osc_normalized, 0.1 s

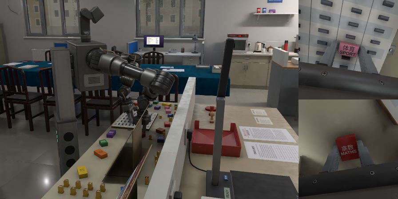R 287 -295 19, -5 11 -99, 93 36 0, 37. L 312 -75 31, 19 -13 -97, -60 -80 0, 46. Base. Camera -298 -1717 678, 40 88 -28, 91 -41 0

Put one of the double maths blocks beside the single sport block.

[-0.001, 0.000, 0.025, 0.000, 0.000, 0.000, 0.48, -0.001, 0.000, 0.026, 0.000, 0.000, 0.000, 0.16, 0.000, 0.000, 0.000]
